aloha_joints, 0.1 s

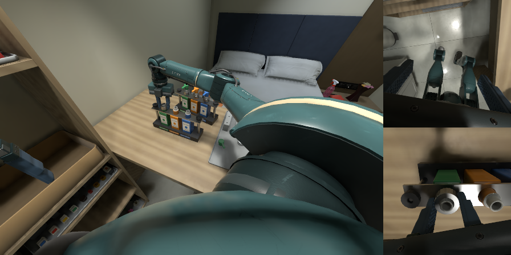R joints 75 41 -66 59 -105 96 74, 583 -349 150, 0 3 -100, -85 -53 -1, 36. L joints 155 26 -132 120 -39 67 -119, 334 113 331, 0 0 -100, 0 -100 0, 110. Torso joints 415. Base. Head -45 45. Camera 86 -57 545, 50 -50 -71, -71 -71 0
[2.699, 0.456, -2.297, 2.090, -0.688, 1.167, -2.085, 1.00, 1.309, 0.708, -1.158, 1.034, -1.837, 1.667, 1.285, 0.33, 0.415, 0.000, 0.000, 0.000, -0.786, 0.784]

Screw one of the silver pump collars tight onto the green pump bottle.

[2.698, 0.454, -2.296, 2.087, -0.687, 1.168, -2.085, 1.00, 1.296, 0.697, -1.133, 1.014, -1.860, 1.677, 1.751, 0.30, 0.415, 0.000, 0.000, 0.000, -0.784, 0.784]
